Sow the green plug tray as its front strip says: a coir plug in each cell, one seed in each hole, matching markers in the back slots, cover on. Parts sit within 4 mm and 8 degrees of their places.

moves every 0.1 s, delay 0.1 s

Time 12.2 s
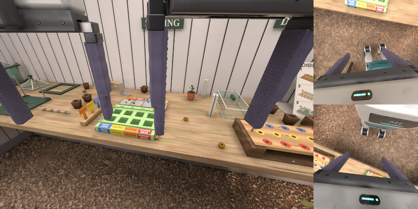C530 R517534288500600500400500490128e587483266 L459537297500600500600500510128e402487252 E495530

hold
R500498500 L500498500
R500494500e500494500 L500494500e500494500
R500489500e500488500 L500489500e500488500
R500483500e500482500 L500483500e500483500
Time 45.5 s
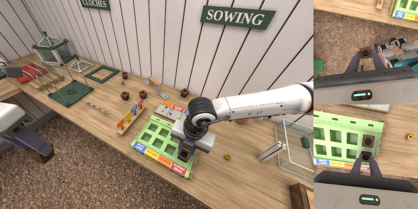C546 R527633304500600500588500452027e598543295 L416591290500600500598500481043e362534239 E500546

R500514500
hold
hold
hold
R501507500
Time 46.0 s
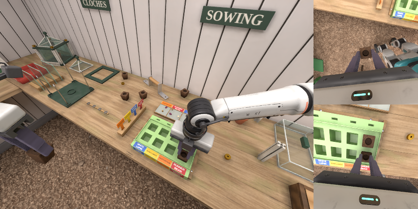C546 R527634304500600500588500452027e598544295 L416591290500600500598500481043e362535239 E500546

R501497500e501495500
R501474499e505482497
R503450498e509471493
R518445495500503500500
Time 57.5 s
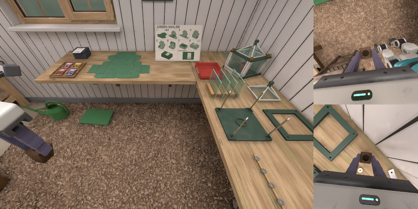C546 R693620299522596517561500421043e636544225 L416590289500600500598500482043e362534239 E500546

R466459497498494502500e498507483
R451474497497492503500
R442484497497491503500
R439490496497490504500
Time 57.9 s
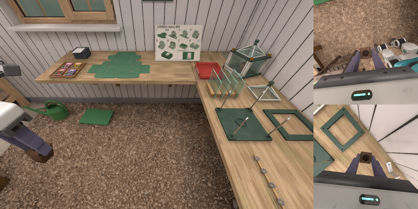C546 R677604298518597516568500427043e636546217 L416590289500600500598500482043e362534239 E500546

R438492496496489504500
R437493496496489504500e498504493
R437493496496489504500e499506497
R437492496496489504500
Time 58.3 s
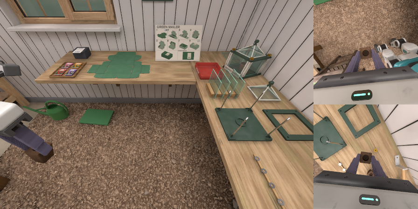C546 R650601296512598514579499438043e635548213 L416590289500600500598500482043e362534239 E500546

R437492495495490504500
R437492495495490504500
R437493495496489504500
R437493495496489504500
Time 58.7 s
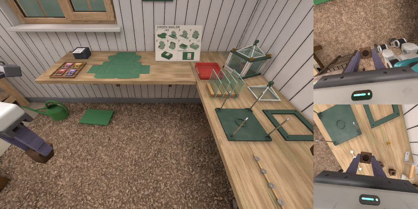C546 R624596294507599510587499451043e636546217 L416590289500600500598500482043e362534239 E500546

R438492495495490503500
R438492496495490503500
R438493495495489503500
R442493495495490503500
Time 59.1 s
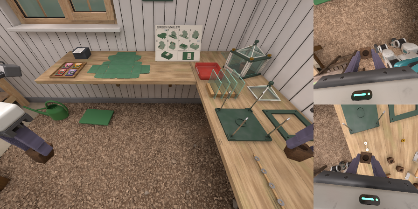C546 R598593292503600505594499465043e637541230 L416590289500600500598500482043e362534239 E500546

R455494495496492502500
R469496496498495502500
R484499498
R495500499499499501500
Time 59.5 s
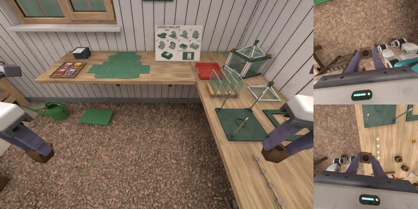C546 R582590290501600501596499474043e636538240 L416590289500600500598500482043e362534238 E500546

hold
hold
B499500500
B495500497
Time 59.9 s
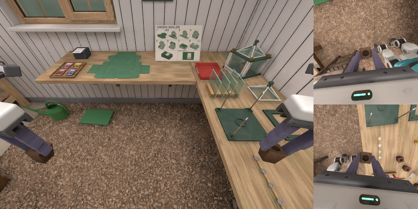C546 R581590290500600500597500475043e635538241 L416590289500600500598500482043e362534238 E500546

B488500493
R500500499 B479500487
B471500482
B463501477
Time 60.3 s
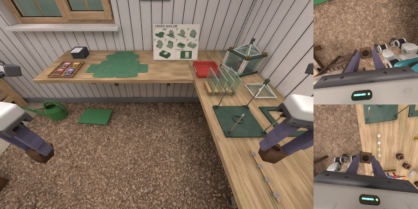C546 R581590290500600500597500475043e636538238 L416590289500600500598500482043e362534237 E500546

B455501473
B449502469
L501499499 B444502465
B439502462
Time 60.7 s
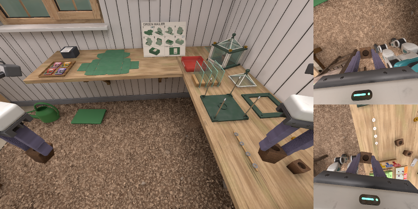C546 R581591290500600500597500475043e635538241 L416590289500600500598500482043e362534238 E500546

L500500500 B435502460
B433503459
R500499499 B431503457
B431503457
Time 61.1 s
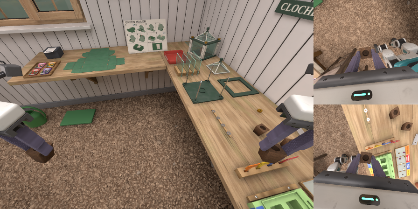C546 R581591290500600500597500475043e636538235 L416590289499600500598501482043e362534237 E500546

B431503457
R500500500 B433503458
B435502460
B439502463
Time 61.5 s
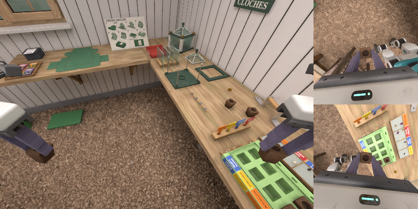C546 R581590290500600500597500475043e635538241 L416590289499600500598500482043e362534239 E500546

B444502465
B450501468
B456501473
B463501477
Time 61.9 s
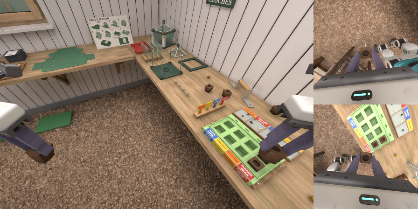C546 R581590290500600501597500475043e636538237 L416590290500600500598500482043e362534238 E500546

B470501482
R499500502 B478500487
B487500492
R500501501 B496500496
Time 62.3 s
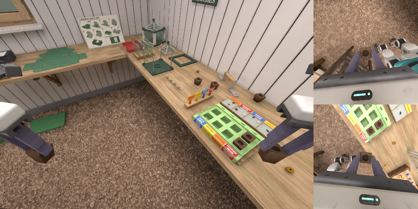C546 R581590290500600501597500475043e635538241 L416590290500600500598500482043e362534239 E500546

B504500493
B512500483
L500500500 B519499470
L500500501 B525499459
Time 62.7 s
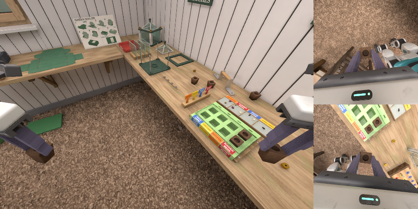C546 R581590290500600500597500475043e635538241 L416590290500600500598500482043e362534239 E500546

R501500500 B531499450
L501500501 B536498442
B540497434
L501500501 B544497428
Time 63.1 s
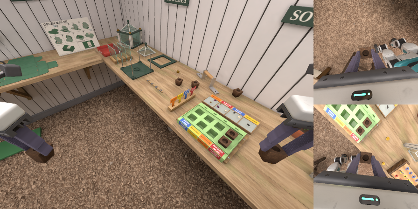C546 R581590290500600500597500475043e636538239 L416590290500600500598500482043e363534245 E500546

B546497425
B547497423
B548496423
B547496425
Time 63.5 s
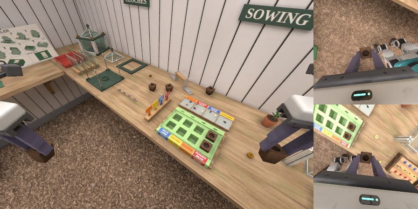C546 R581590290500600500597500475043e636538239 L416590290500600500598500482043e363534246 E500546

R501501500 B544497429
B540498434
B536498441
B531498449
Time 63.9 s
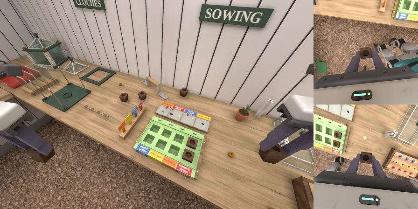C546 R581591290500600500597500475043e636538239 L416590290500600500598500482043e363534244 E500546

B525499459
B519500470
R499499499 B512500481
R499499500 L499500499
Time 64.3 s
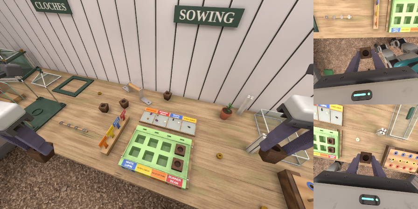C546 R581591290500600500597500475043e635538240 L416590289500600500598500482043e362534240 E500546

hold
L499499498
R499500500
hold
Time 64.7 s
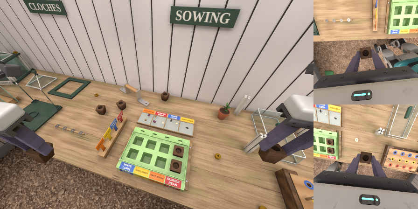C546 R581590290500600500597500475043e635538241 L416590289500600500598500482043e362534239 E500546

hold
hold
L508502504501500500500
L519505510502501499500
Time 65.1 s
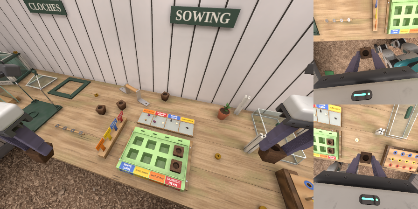C546 R581590290500600500597500475043e635538241 L416590290500600500598500482043e362534240 E500546

L533509517504502499500
L544512523506502499500
L551513526507502498500
L553514527508502497500e527478547
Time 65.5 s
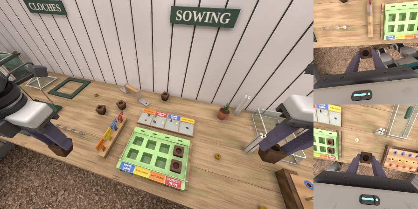C546 R581591290500600500597500475043e635538241 L432595298500600507598501480043e369525257 E500546

L553514527508503497500e532481547
L553513527507503497500e536487546
L554513528507502497500e540492545
L553514528508502497500e541497541
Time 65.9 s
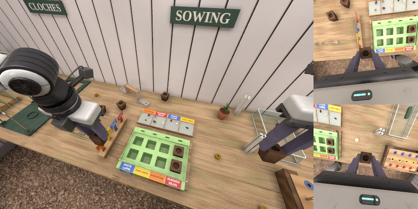C546 R581590290500600500597500475043e635538241 L452600308503599515597501476043e380519273 E500546

L550518525507503497500e540503536
L544523522506502497500e538510531
L529531516505501498500e527515523
L515536509e518518516
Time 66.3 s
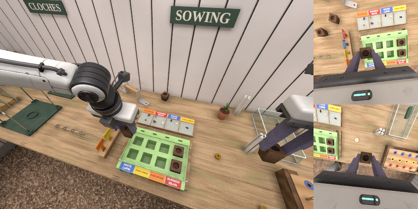C546 R581591290500600500597500475043e635538241 L475610319507597525596500473043e401521292 E500546

L505530504
L501519501
L500509500
hold
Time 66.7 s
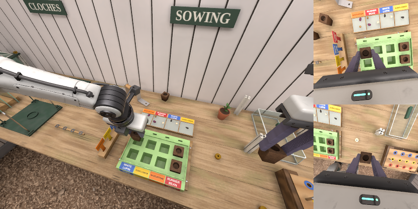C546 R581591290500600500597500475043e635538241 L477621321507596527596500473043e404527295 E500546

hold
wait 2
L499504500
L499509500
L500517500500501500500
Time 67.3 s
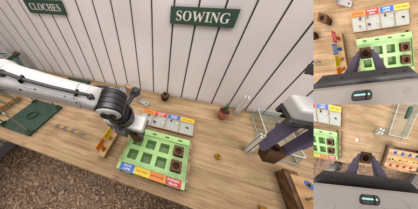C546 R581591290500600500597500475043e635538241 L477622321507596526596500473043e404527295 E500546

L500522500
L500524500
L500521499
L500513500e502505502
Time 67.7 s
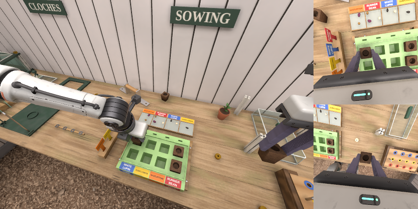C546 R581591290500600500597500475043e635538241 L477632321507596526596500472043e405534297 E500546

L500507500500500499510
L500502500500500500505
hold
hold
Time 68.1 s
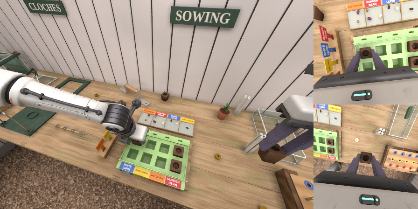C546 R581591290500600500597500475043e635538241 L477635321508596526596500472043e406535297 E500546

hold
hold
hold
hold
L500497501493500502500
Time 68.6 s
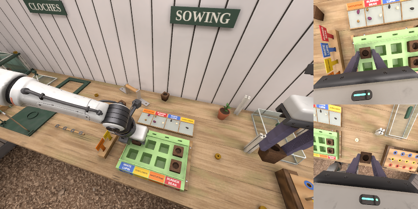C546 R581591290500600500597500475043e635538241 L477635321508596526596500472048e406535297 E500546

L500494501486500504500
L500491501483500505500
L501491500483500505500
L501494499489500503500
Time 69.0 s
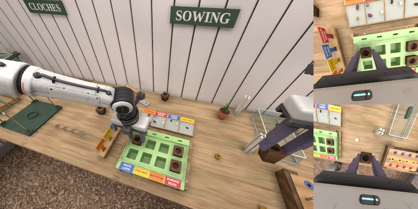C546 R581591290500600500597500475043e635538241 L477631321501600504596500472048e411533299 E500546

hold
hold
L500500500500500500479
hold
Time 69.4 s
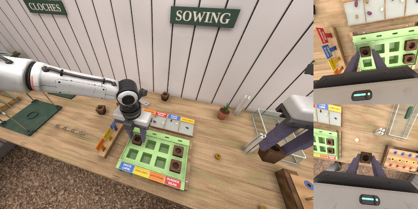C546 R581591290500600500597500475043e635538241 L477631321500600500596500472048e412533299 E500546

hold
hold
L500501500
L500503500
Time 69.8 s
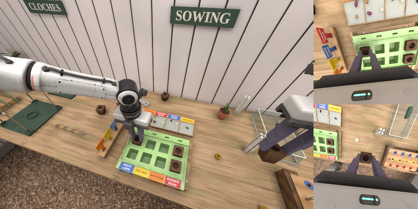C546 R581591290500600500597500475043e635538241 L477631321500600500596500472027e412533299 E500546

L500505500
L500509500
L500512500e502502501
L499513500e502503501
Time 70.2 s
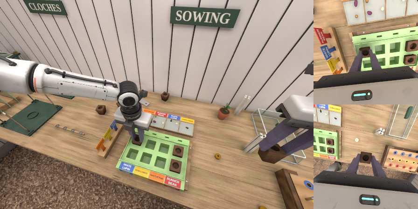C546 R581591290500600500597500475043e635538241 L477633321500600500596500472027e412534300 E500546

L499513500
L499514500
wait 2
R490502505501500500500 L499507500
R477505509502500499500 L499498500
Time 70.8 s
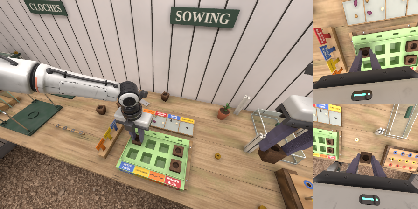C546 R581591290500600500597500475043e635538242 L477633322500600500596500472027e413534300 E500546

R460509514504500499500 L497475502
R447511517506500499500 L493452506500499500508
R440512517506501499500 L477457518500497500500e480478488
R438514518506501499500e461487565 L461476531500496500516e476489487
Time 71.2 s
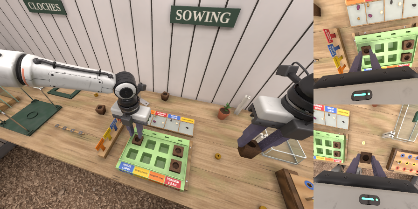C546 R561595296503600507597499474043e626533266 L474620323500600500596500473027e407527297 E500546

R438514520507500499500 L452491539500495500500e476500488
R439513520507500499500 L450498541500495500517e481506491
R439513519507501499500 L451500541500495500500e486509494
R439514519507501499500 L451500541500495500508e491507496
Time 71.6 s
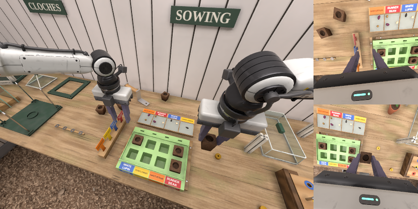C546 R538600303505599515596499474043e609530285 L457616337501600500598499479052e400527293 E500546

R441516518506500499500 L450500541501495500500
R446521517506500500500 L450501541501495501508
R461530513505500500500 L451501541501495501500
R477538508503500500500 L454503540501495501504
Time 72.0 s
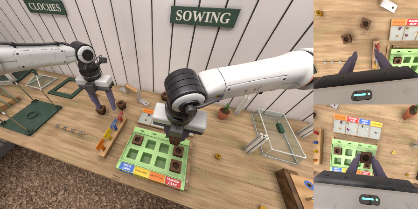C546 R511609311508597524596499473043e578534303 L432616358501600500599499488068e399533293 E500546

R490533505 L463515532500496501500
R498523502501500501500 L474528523501497501500
R501512501 L487529512501499501500
L496521504
